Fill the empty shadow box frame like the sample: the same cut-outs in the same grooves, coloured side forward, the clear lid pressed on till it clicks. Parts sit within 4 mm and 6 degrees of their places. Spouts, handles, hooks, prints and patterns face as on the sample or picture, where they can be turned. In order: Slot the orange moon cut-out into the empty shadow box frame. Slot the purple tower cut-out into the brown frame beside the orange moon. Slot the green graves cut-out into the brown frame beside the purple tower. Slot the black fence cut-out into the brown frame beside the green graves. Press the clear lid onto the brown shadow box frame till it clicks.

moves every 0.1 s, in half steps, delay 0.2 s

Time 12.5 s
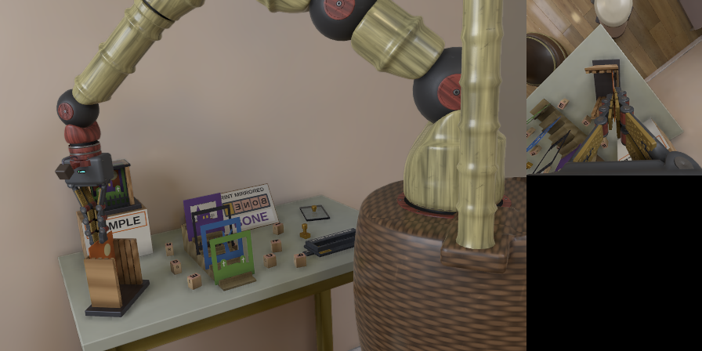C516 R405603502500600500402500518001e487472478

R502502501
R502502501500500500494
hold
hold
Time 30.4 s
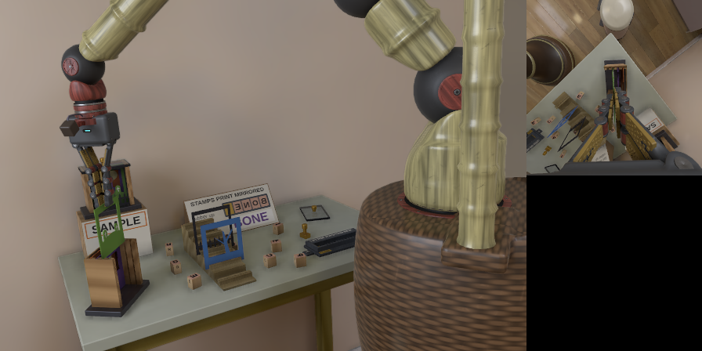C516 R412581500501600500402500518001e498458474

R504570501
R502570501
R502564501
R504558501499500502510
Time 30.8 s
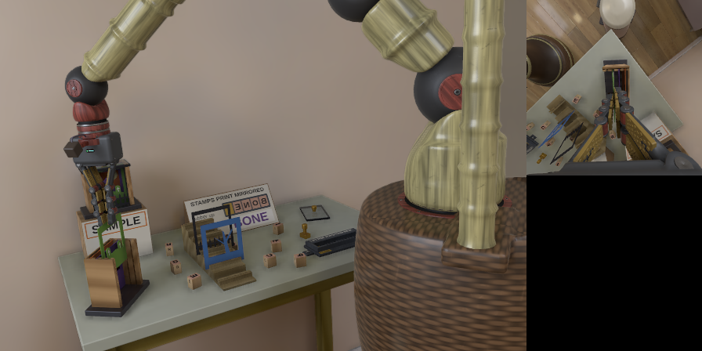C516 R412594500501600500402501518001e494465476

R504544501
R504530501
R502512501
R504502499500500500505
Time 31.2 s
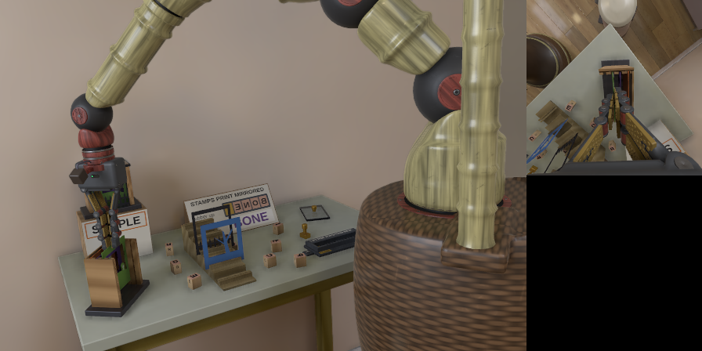C516 R412605500500600499402500518001e491470477

hold
R500496500500500500494
hold
hold
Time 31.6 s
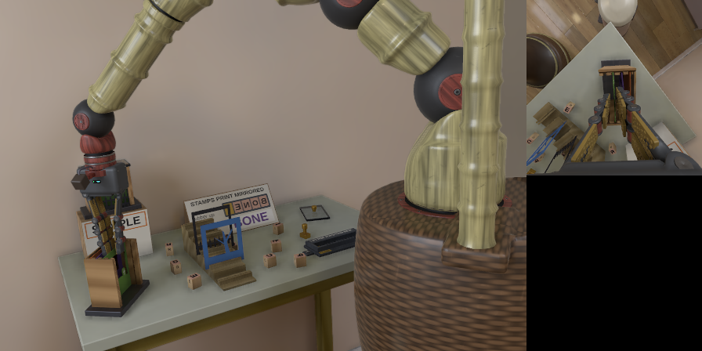C516 R412607500500600499402500518015e490471477

R502496501
hold
hold
R505476503
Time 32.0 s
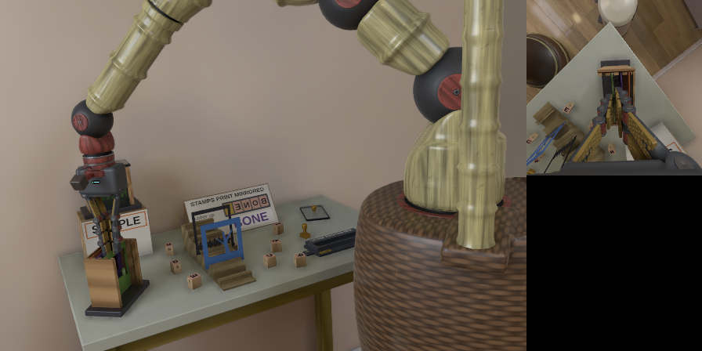C516 R412607500500600499402501518006e490471477

R510458507500504500518
R532454524500516500500
R558466541500528500500
R575474557500536500500
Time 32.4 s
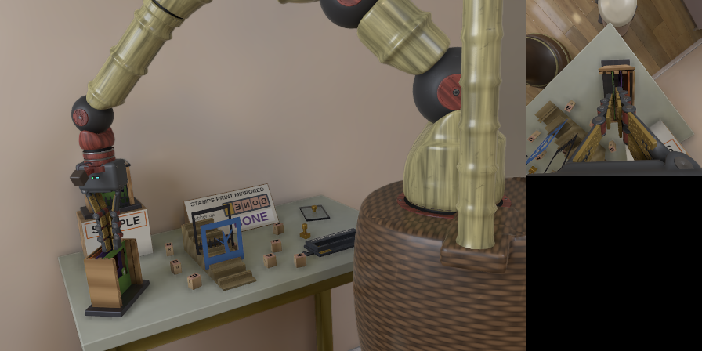C516 R413602501500600499402500520006e493466477

R578474560500538500500
R580476560500540500500
R578476559500540500500
R580478558501540498500
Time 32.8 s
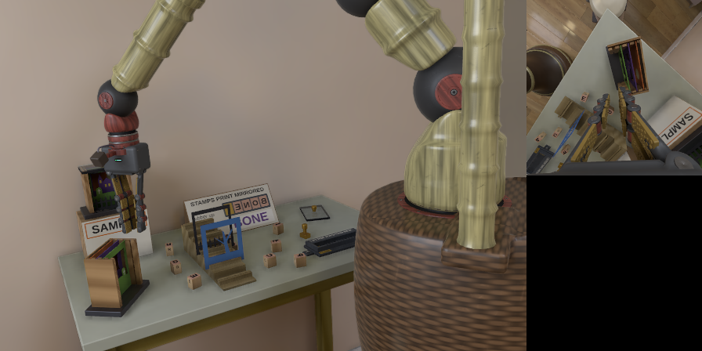C516 R427597512500600499410500543024e503458483

R580478558501540498500
R578476559499538498500
R578476560499538498500
R580476560499540498500
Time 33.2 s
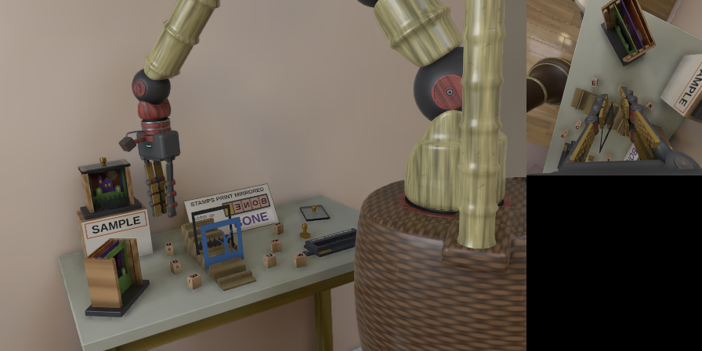C516 R442593524500600500426500567024e513452488

R577478557502538499500
R564488548502532499500
R547500534501524498500
R527514519499514498500
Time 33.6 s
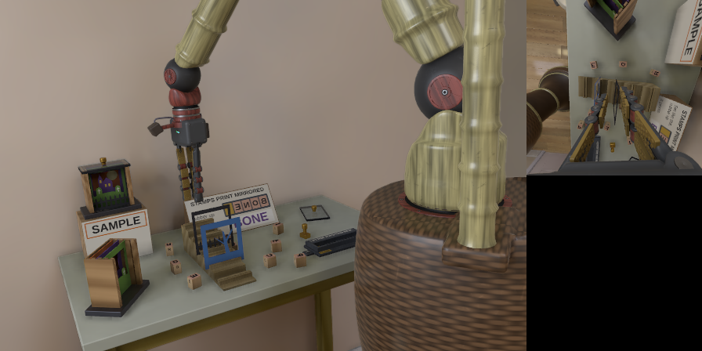C516 R458589535499600500446500584024e522447492

R510520505
R502516499
hold
hold
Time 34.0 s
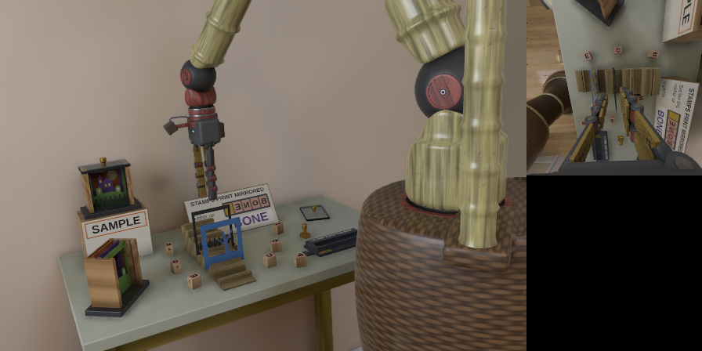C516 R462592539500600499454501589024e521449495

hold
hold
R502514499
R502530499500500500476
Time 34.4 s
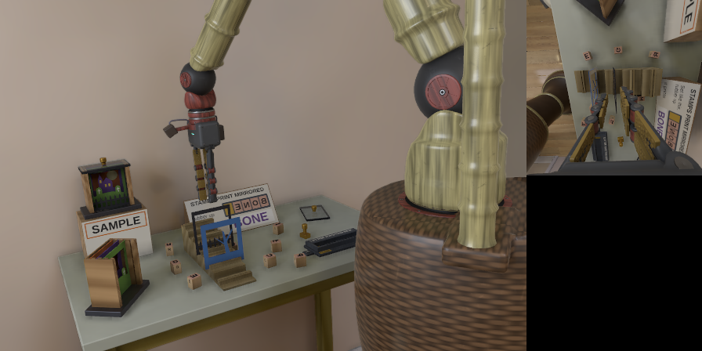C516 R462593539500600500454500589024e521449494

R504538499
R502528499
R502516499
R502504499502500501500
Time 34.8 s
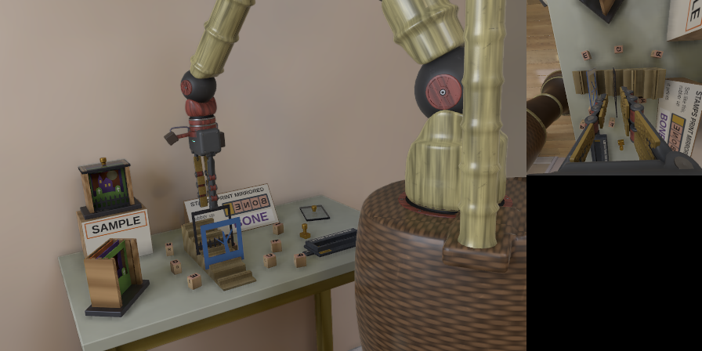C516 R462599539501600499453501589024e519452497

hold
hold
hold
hold
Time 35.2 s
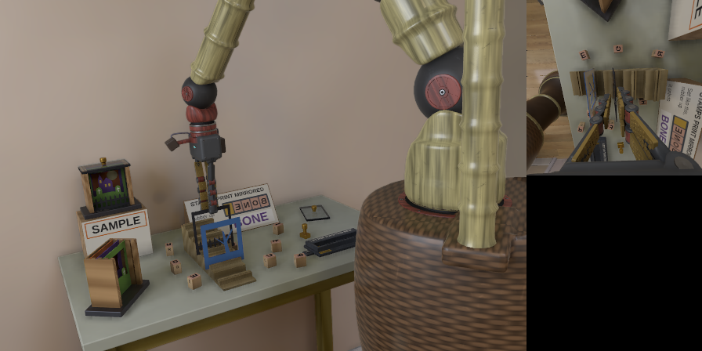C516 R462600539500600500453500589004e518453496

hold
R502476499
R501454498500498500500
R496424493500496500500
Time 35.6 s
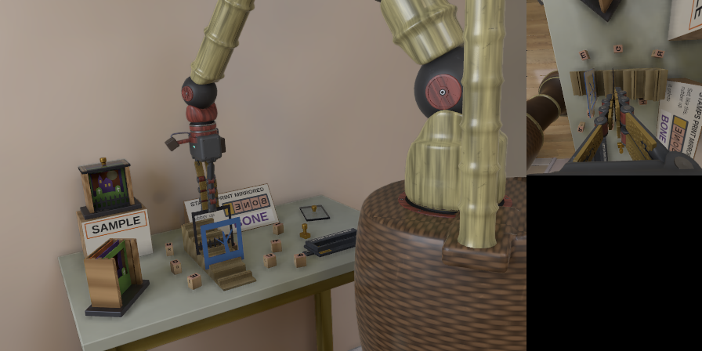C516 R462600539500600500453500589001e519452496

R487410483500490500500
R466414468498480501500
R446434451498470499500
R433458442499464498500
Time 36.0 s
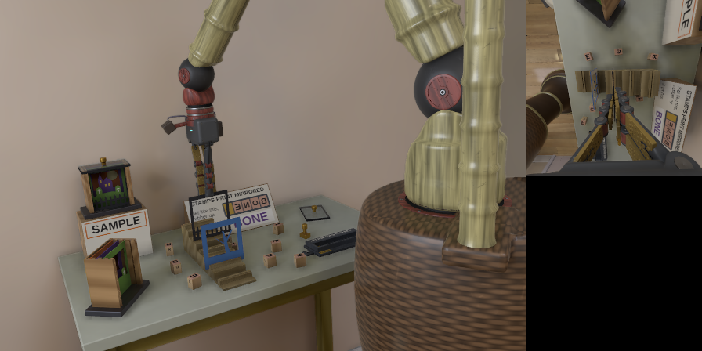C516 R460585537500600501449499586001e524444490

R428474440500460500500
R430482439498460501500
R433484441498460501500
R434484440499460502500
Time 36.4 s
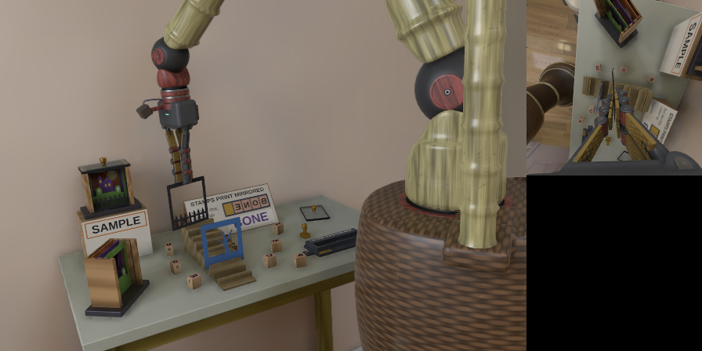C516 R446578526501600501429500570001e518445484

R433482442499462502500
R433482442499462502500
R433482442500460500500
R435484442500460500500
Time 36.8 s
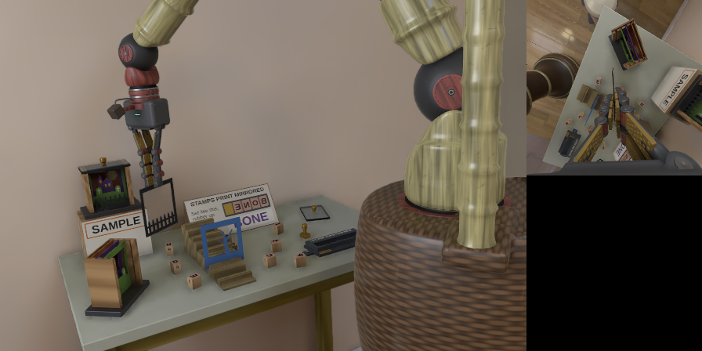C516 R432575514501600500413500549001e512447478

R436484446498464501500
R452496458499472502500
R469506472499482502500
R488516487499490502500
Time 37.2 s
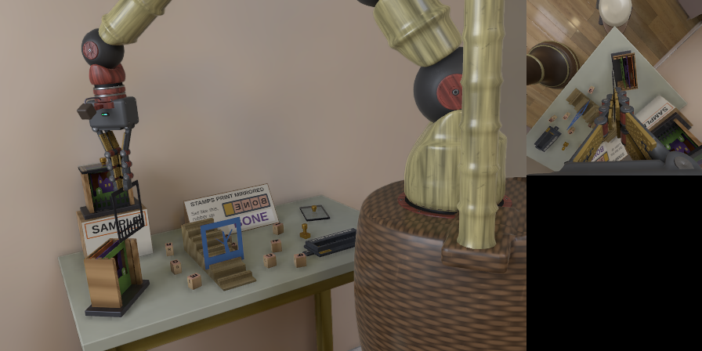C516 R418572502501600500403501524001e505451474

R497514497
R504510501
Re482506503
hold
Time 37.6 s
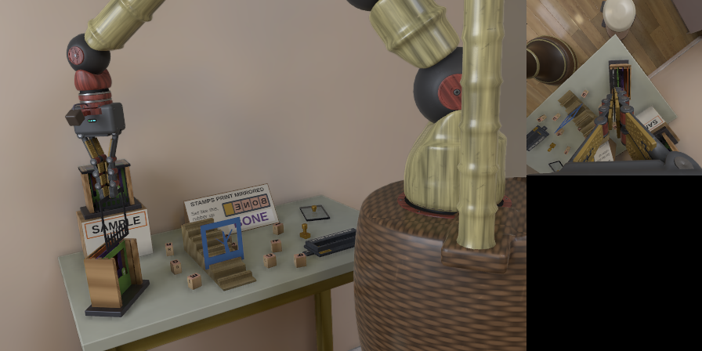C516 R415576499500600500402500517001e503453474

hold
hold
hold
hold
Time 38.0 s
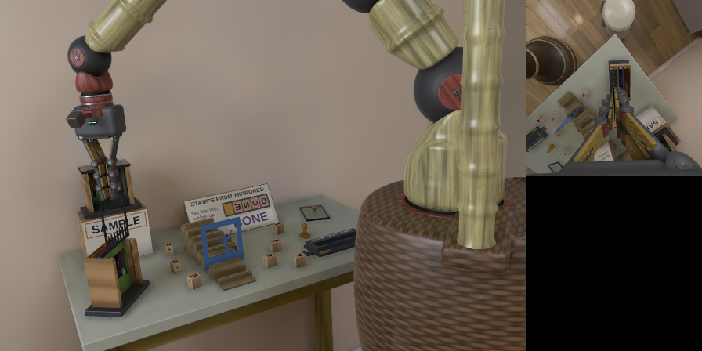C516 R415576499500600500402500518001e503453474

R505496503
hold
hold
R504496501
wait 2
R502502501
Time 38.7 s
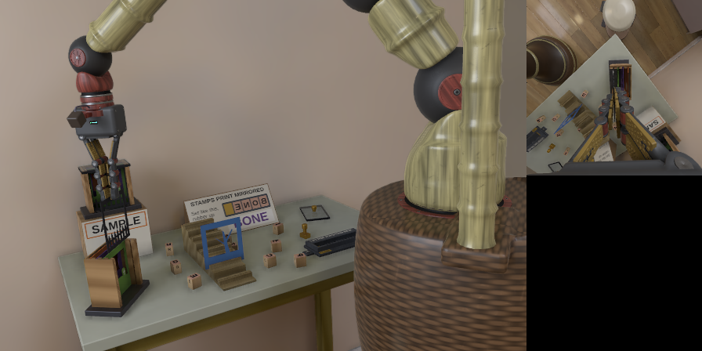C516 R416576499500600500402500518001e503453474

R502510501
R502516501
R502516501
R504520501
R504528501
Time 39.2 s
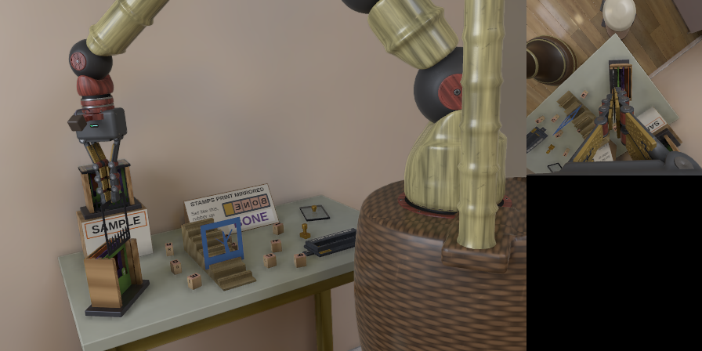C516 R416579500500600500402500518001e502454474

R504544501
R502558501
R502568501
R502568501
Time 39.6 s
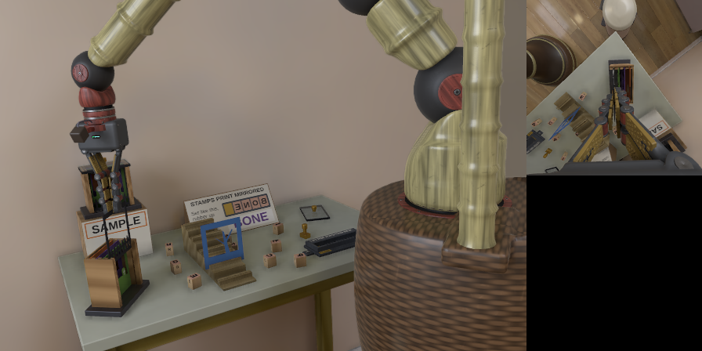C516 R416586500500600500402501517001e498458475

R504564501
R504558501501500502510
R504544501
R504528501
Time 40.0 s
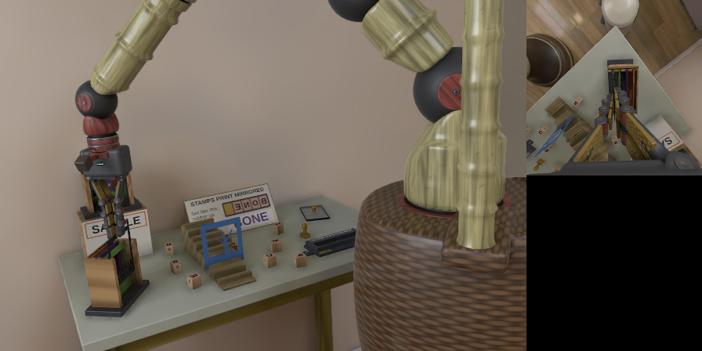C516 R416601500501600499402501517001e494465477

R502512501
R502502499500500500503
R502498499
hold
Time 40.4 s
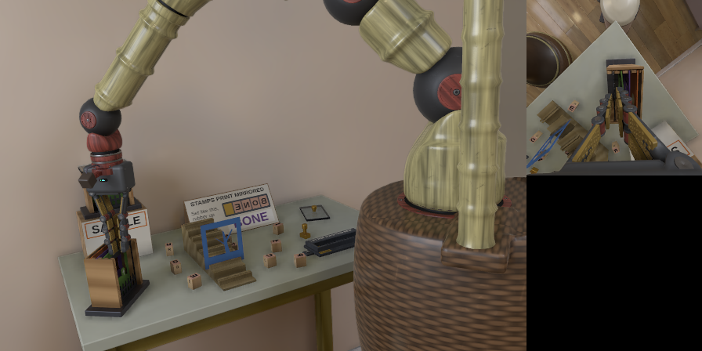C516 R416606500500600500402500517015e492468477

hold
hold
hold
hold
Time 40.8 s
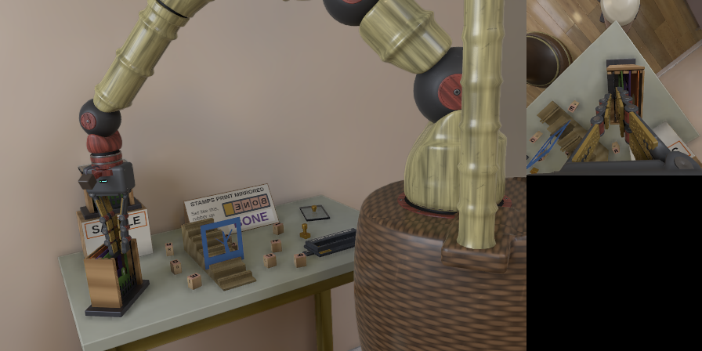C516 R416607500500600500402500517006e492468477

R503476503
R508458506501504502532
R527450528498514507500
R554464551496524509500
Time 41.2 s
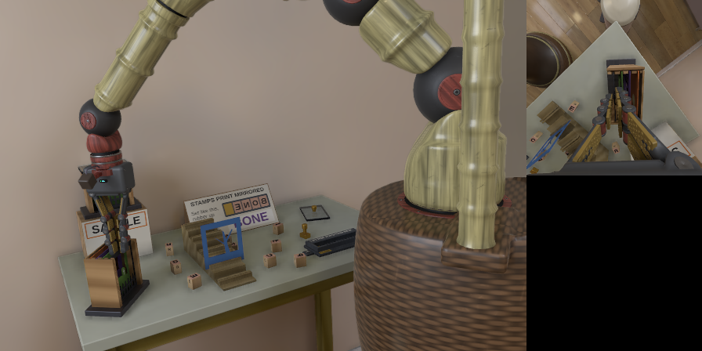C516 R416604500500600500402500518006e494465477

R574482574495532512500
R578498581493536512500
R580510583493538512500
R580512581494538514500
